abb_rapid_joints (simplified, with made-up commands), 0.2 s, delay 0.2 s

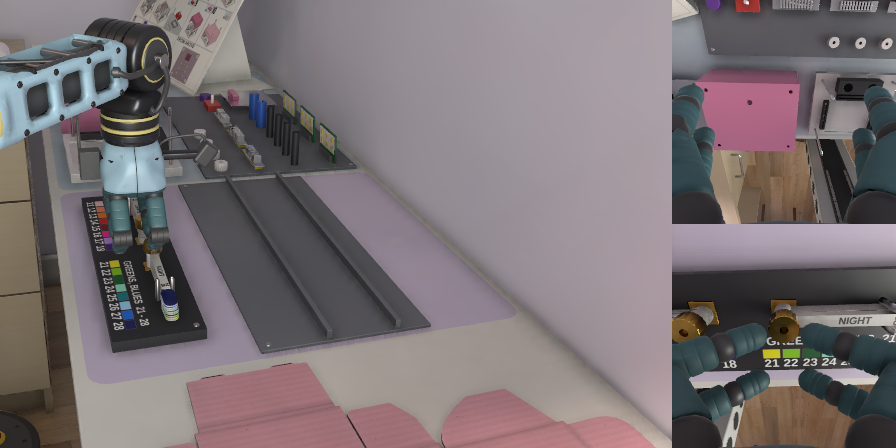R joints 8 66 -25 129 61 -93 137, 348 -286 813, 0 -1 -100, -3 -100 1, 20, tips 19 -18 109, 19 18 109, -19 18 109, -19 -18 109. L joints 106 51 -94 94 -79 97 -47, 498 246 1023, 0 0 -100, 0 -100 0, 112, tips 19 66 131, 19 -66 131, -19 -66 131, -19 66 131. Torso joints 662. Base. Camera 243 -1046 1216, 38 82 -43, 92 -38 8
T_ROB_R: MoveAbsJ [7.7,66.0,-24.9,128.7,61.1,-93.1,136.5], v10, fine, tool0;
T_ROB_R: g_MoveTo 19.8;
T_ROB_R: Set_thumb [18.6,-18.0,108.8];
T_ROB_R: Set_index [18.6,18.0,109.0];
T_ROB_R: Set_middle [-18.6,18.1,108.7];
T_ROB_R: Set_ring [-18.6,-18.2,108.7];
T_ROB_L: MoveAbsJ [105.9,51.1,-94.5,93.9,-79.4,97.2,-46.9], v10, fine, tool0;
T_ROB_L: g_MoveTo 111.7;
T_ROB_L: Set_thumb [18.6,66.1,131.0];
T_ROB_L: Set_index [18.6,-66.1,131.0];
T_ROB_L: Set_middle [-18.6,-66.1,131.0];
T_ROB_L: Set_ring [-18.6,66.1,131.0];
Set_torso [661.8];
Set_base [0.0,0.0,0.0];

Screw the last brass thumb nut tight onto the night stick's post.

T_ROB_R: MoveAbsJ [13.1,71.2,-30.2,125.5,65.5,-88.1,69.9], v150, fine, tool0;
T_ROB_R: g_MoveTo 19.7;
T_ROB_R: Set_index [18.6,18.5,108.9];
T_ROB_R: Set_middle [-18.6,18.2,108.4];
T_ROB_R: Set_ring [-18.6,-17.8,108.4];
Set_base [0.0,0.2,0.0];
